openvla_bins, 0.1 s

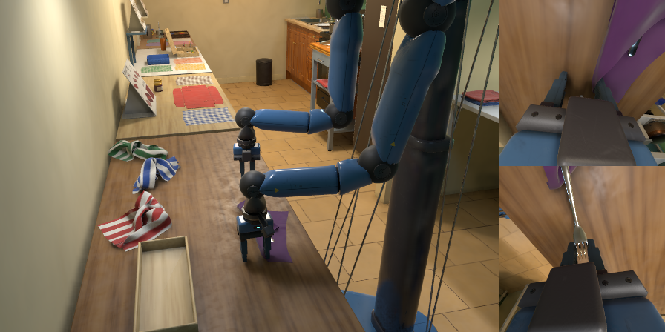R -7 37 1537, 2 91 42, -100 2 1, 24. L 18 252 1182, 3 90 43, 98 -11 17, 55. Base. Camera 1540, -2 -91 -42

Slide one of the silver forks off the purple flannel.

129 127 130 128 128 128 58 128 128 128 128 128 128 149 128 128 128
